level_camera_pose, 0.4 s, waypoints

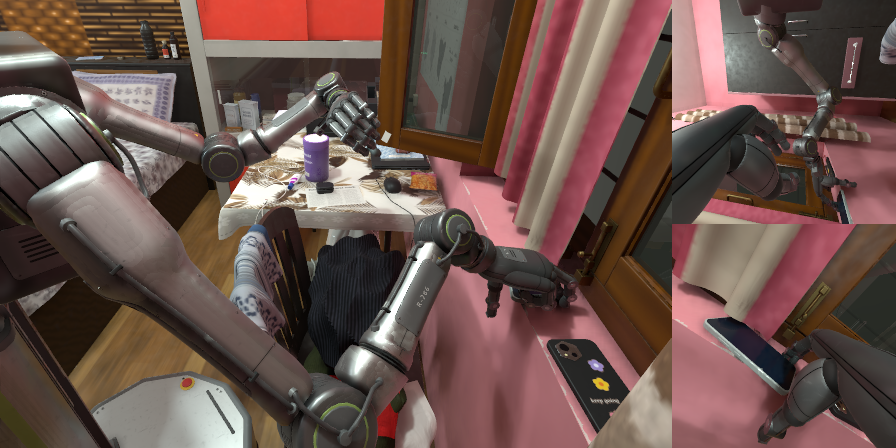R 357 506 496, 35 94 -2, 93 -35 -6, 109, tips 18 -8 148, 28 119 150, 8 118 150, -12 48 79, -25 46 71. L 72 299 745, 65 46 -61, 44 43 79, 38, tips 18 -28 148, 25 -84 149, 5 -83 149, -15 -84 145, -33 -87 130. Camera 1400, 0 55 84, 100 0 0
R589626374535594498593465494109t500500500i500500500m500500500r500500500l500500500 L518575436565546439544543579038t500500500i500500500m500500500r500500500l500500500

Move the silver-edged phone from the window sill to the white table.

R587627374534594498594466494107t500499499i500503499m499498500l501500499
